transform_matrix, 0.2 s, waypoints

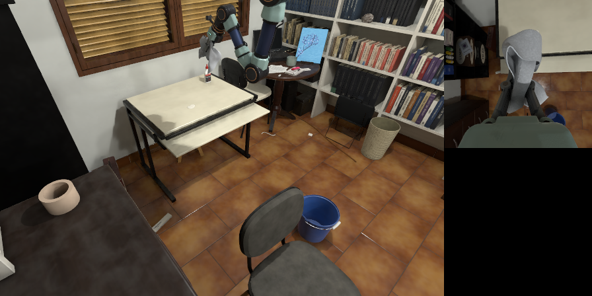R 385 -74 1299, 58 -11 -81, -35 -93 -12, 7. Base. Camera -388 1108 1719, 40 -67 -62, -87 -50 -1
matrix: 0.738 -0.349 0.578 0.385 -0.351 -0.930 -0.114 -0.074 0.577 -0.119 -0.808 1.299; gripper: 0.007
base: 0.000 0.000 0.000

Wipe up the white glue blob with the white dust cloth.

matrix: 0.737 -0.352 0.577 0.385 -0.353 -0.928 -0.115 -0.074 0.576 -0.119 -0.809 1.273; gripper: 0.004
